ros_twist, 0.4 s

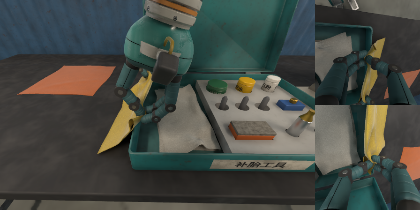R 512 -177 80, 13 25 -96, 42 86 28, 0, tips 0 4 141, 12 16 144, -12 19 145. L 364 -92 78, 12 25 -96, 43 86 28, 0, tips 0 3 140, 12 -7 144, -12 -7 144. Base. Head -26 37. Camera 186 -38 234, 72 -35 -61, -43 -90 0

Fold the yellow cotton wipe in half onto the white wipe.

right_twist: {linear: {x: -0.026, y: -0.056, z: -0.003}, angular: {x: 0.00, y: 0.00, z: 0.00}}
right_gripper: {position: 0.000}
right_thumb: {thumb_x: 0.000, thumb_y: 0.000, thumb_z: 0.000}
right_index: {index_x: 0.000, index_y: 0.000, index_z: 0.000}
right_middle: {middle_x: 0.000, middle_y: 0.000, middle_z: 0.000}
left_twist: {linear: {x: -0.030, y: -0.057, z: -0.003}, angular: {x: 0.00, y: 0.00, z: 0.00}}
left_gripper: {position: 0.000}
left_thumb: {thumb_x: 0.000, thumb_y: 0.000, thumb_z: 0.000}
left_index: {index_x: 0.000, index_y: 0.000, index_z: 0.000}
left_middle: {middle_x: 0.000, middle_y: 0.000, middle_z: 0.000}
cmd_vel: {linear: {x: 0.000, y: 0.000}, angular: {z: 0.000}}
head: {pan: 0.00, tilt: 0.00}
